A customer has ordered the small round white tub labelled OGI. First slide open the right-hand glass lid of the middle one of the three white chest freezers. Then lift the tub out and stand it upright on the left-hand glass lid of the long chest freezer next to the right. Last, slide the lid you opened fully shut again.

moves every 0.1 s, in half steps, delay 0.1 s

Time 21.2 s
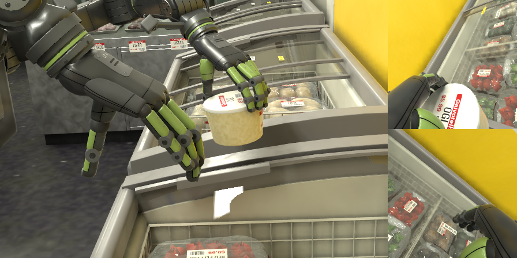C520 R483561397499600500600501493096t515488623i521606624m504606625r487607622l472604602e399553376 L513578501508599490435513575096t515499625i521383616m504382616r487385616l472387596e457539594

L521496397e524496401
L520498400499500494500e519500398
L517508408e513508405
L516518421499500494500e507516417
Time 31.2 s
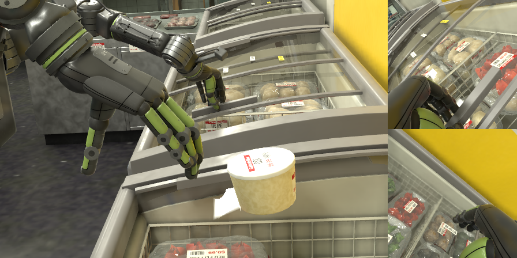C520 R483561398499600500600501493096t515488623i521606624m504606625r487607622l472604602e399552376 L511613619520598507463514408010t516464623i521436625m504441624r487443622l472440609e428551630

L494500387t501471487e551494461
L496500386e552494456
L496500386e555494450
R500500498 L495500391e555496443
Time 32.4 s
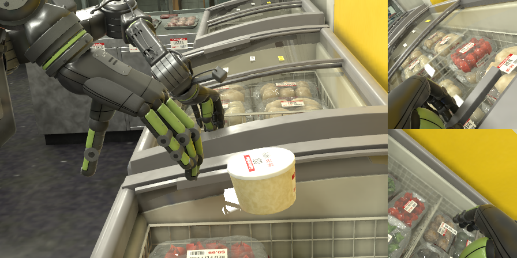C520 R483561398499600500600501493096t515488623i521606624m504606625r487607622l472604602e399552376 L507613568520598506463513408010t515464623i521436625m504441624r487443622l472440609e453548605

hold
L502500491
Lt500479491i499520492m500508496
L503498497t500493498i500507498m500503499
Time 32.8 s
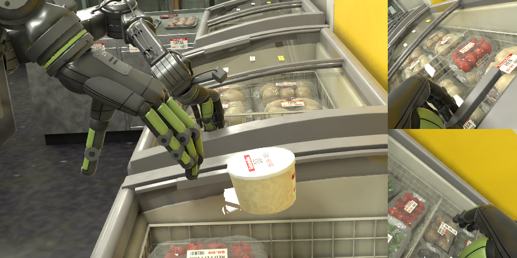C520 R483561398499600500600501493096t515488623i521606624m504606625r487607622l472604602e399552376 L507613568520598506463513408010t515464623i521436625m504441624r487443622l472440609e453548604

L502496502t500501500i500499500m500499500r500499500l500499500
L504496507t500503500i501497500m501497500r500496500l500496500
L502496510t500504500i500495500m500495500r500494500l500494500
L498484511t500509500i500492500m500491501r500491500l500490500
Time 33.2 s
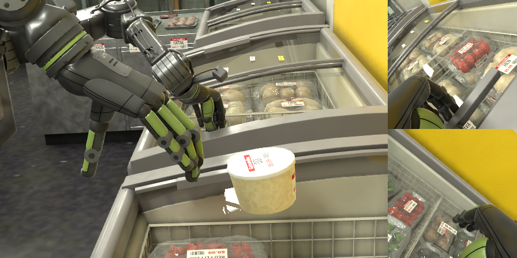C520 R483562397499600500600501493096t515488623i521606624m504606625r487607622l472604602e399552376 L508613568520598505462513408016t515468623i521434625m505439624r487440622l472438609e452548605

R497496503 L493466508t500509501i500496500r500490500l500491500
R497496505 L487448507t500509501i500499500
R497496503 L483434508t500503501
L479424508t500499500e481464516
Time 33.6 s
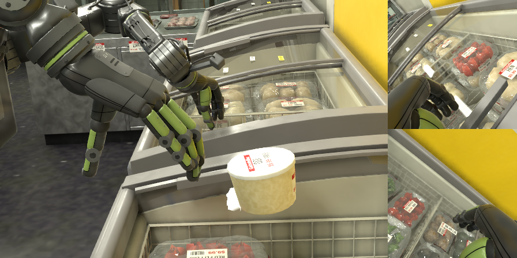C520 R483562397499600500600501493096t515488623i521606624m504606625r487607622l472604602e399552376 L507607569520598505462513408032t515477624i521429625m504431625r487431622l472429609e451546607

L474420512e475446516
L470426514e472444514
L471440516e470452514
L476456513e475460509
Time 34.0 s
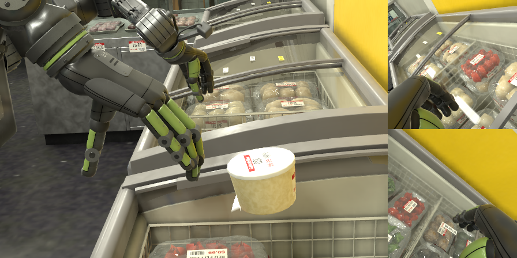C520 R483561397499600500600501493096t515488623i521606624m504606625r487607622l472604602e399552376 L501589572520598505462513408031t515476624i521430625m504431625r487429622l472428609e445535611

L484470510e483472506
L491484506
hold
hold
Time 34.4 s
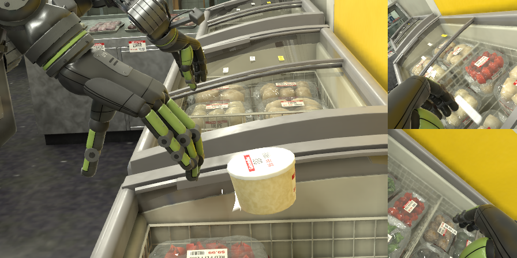C520 R483561397499600500600501493096t515488623i521606624m504606625r487607622l472604602e399552376 L498584573520598505462513408031t515476624i521430625m504431625r487429622l472428609e441529613

hold
hold
hold
hold
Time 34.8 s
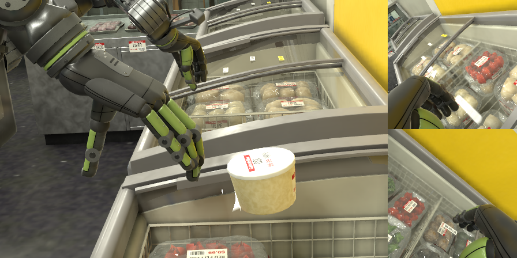C520 R483562397499600500600501493096t515488623i521606624m504606625r487607622l472604602e399552376 L498584573520598505462513408031t515476624i521430625m504431625r487429622l472428609e441529613

hold
hold
hold
L498498502
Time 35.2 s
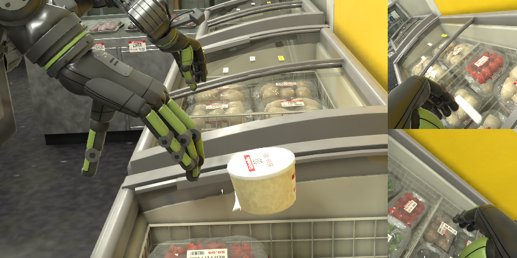C520 R483561397499600500600501493096t515488623i521606624m504606625r487607622l472604602e399552376 L498584573520598505462513408031t515476624i521430625m504431625r487429622l472428609e441529613

hold
hold
hold
hold
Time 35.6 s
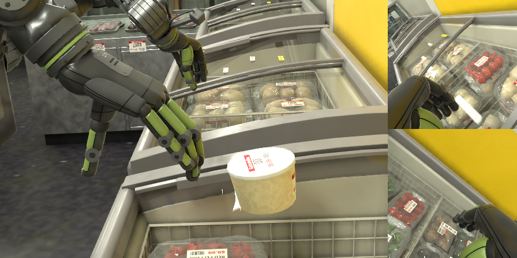C520 R483561397499600500600501493096t515488623i521606624m504606625r487607622l472604602e399552376 L498584573520598505462513408031t515476624i521430625m504431625r487429622l472428609e441529613

hold
hold
hold
hold
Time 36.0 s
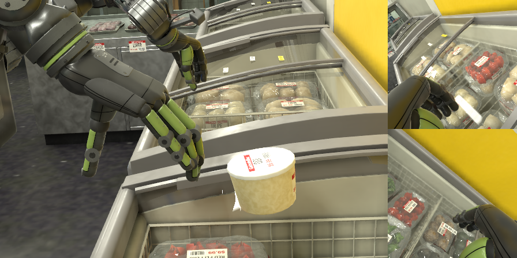C520 R483561397499600500600501493096t515488623i521606624m504606625r487607622l472604602e399552376 L498584573520598505462513408031t515476624i521430625m504431625r487429622l472428609e441529613

done
